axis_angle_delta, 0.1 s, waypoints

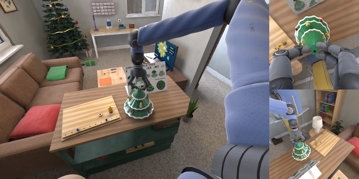R 716 -313 248, -3 -5 -100, -56 -83 6, 12, tips 0 -19 159, 15 15 161, -15 15 160. Camera 136 -39 786, 70 -29 -65, -38 -92 0

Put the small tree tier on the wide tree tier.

position: 0.0 0.0 -0.5; rotation: 0.77 -0.63 0.07 0.5; gripper: 0.0; thumb: 0.0 0.7 -0.3; index: 0.0 -0.6 -0.3; middle: 0.0 -0.7 -0.5
